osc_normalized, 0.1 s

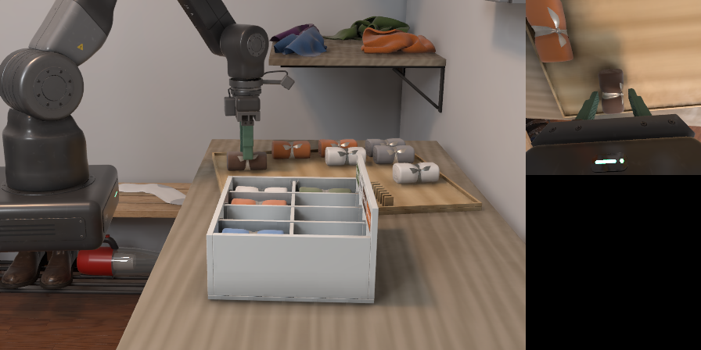R 433 187 51, 0 0 -100, 4 -100 0, 54. Base. Camera 363 -1267 419, 7 96 -28, 100 -7 0

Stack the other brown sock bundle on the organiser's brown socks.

[0.002, 0.001, -0.014, 0.000, 0.000, 0.000, 0.72, 0.000, 0.000, 0.000]
